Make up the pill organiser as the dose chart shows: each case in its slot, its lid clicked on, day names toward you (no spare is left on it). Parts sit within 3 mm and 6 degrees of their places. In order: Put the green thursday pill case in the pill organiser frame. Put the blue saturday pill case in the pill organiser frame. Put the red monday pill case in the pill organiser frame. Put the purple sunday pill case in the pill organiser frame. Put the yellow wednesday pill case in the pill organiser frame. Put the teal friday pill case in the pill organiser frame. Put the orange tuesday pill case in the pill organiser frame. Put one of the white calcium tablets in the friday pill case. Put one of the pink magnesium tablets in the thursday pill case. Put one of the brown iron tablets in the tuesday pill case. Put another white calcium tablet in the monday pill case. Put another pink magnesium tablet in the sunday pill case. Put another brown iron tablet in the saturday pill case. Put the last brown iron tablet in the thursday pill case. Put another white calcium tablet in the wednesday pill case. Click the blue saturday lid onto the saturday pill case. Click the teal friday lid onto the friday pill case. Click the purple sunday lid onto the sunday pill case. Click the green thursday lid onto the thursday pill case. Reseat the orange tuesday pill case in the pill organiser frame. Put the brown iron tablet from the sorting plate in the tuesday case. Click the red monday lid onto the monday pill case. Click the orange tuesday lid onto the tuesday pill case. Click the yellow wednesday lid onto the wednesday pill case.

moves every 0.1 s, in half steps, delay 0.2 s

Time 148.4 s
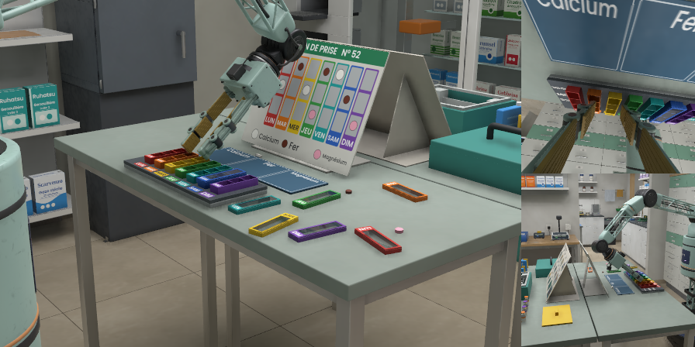C518 R463620690440565453562501421058e466494649

R500512500
R501510502
R498508501
R498506501
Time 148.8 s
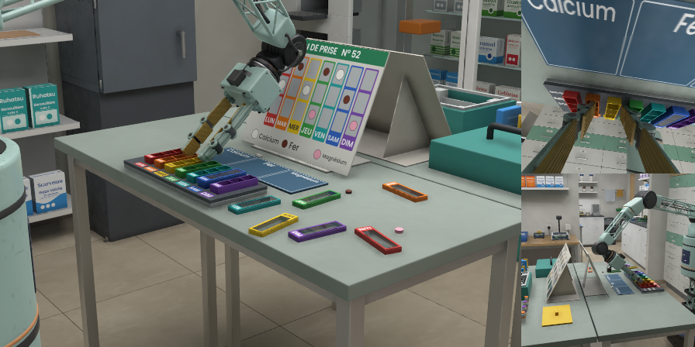C518 R463624690440565453562501421058e466496649

R499506503
R497504504
hold
hold
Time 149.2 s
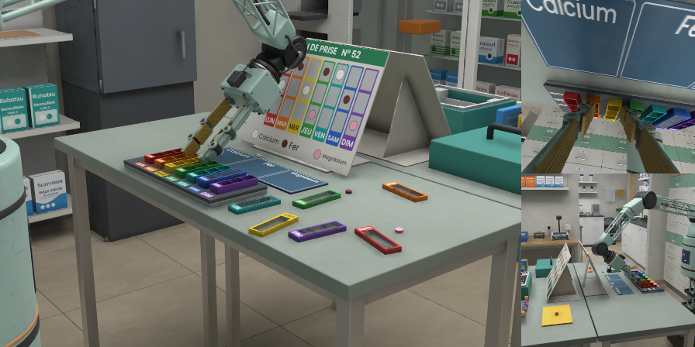C518 R463624690439565454562501421058e466497649

hold
hold
hold
R500500500500500500500
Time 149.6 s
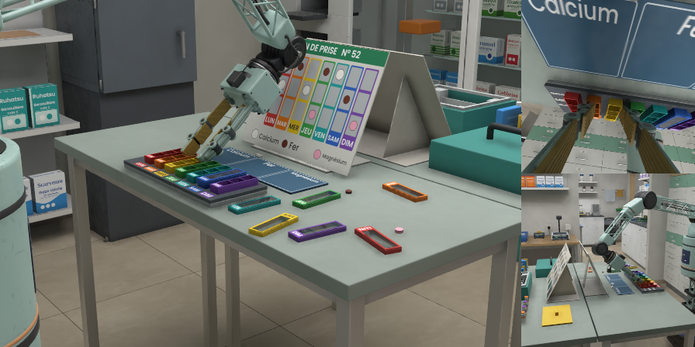C518 R463624690440565454562501421058e466496649

hold
hold
hold
R500500500
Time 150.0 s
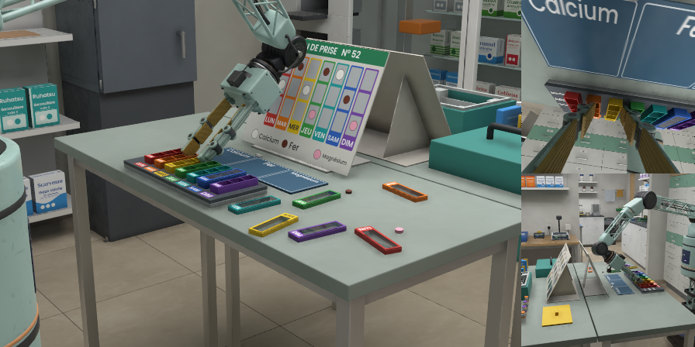C518 R463624690439565454562501421058e466496649

hold
hold
hold
R500500500500500500505
